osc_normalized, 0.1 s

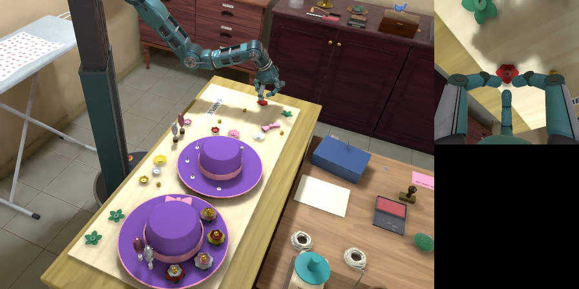R 606 -136 48, 0 1 -100, -100 -1 0, 21, tips 0 -19 137, 16 9 137, -16 9 137. Base. Camera 211 -1465 1001, 11 73 -68, 99 -10 5

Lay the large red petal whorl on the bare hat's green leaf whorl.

[0.000, -0.008, -0.063, 0.000, 0.000, 0.000, 0.71, 0.000, 0.000, 0.000, 0.000, 0.000, 0.000, 0.000, 0.000, 0.000, 0.000, 0.000, 0.000]
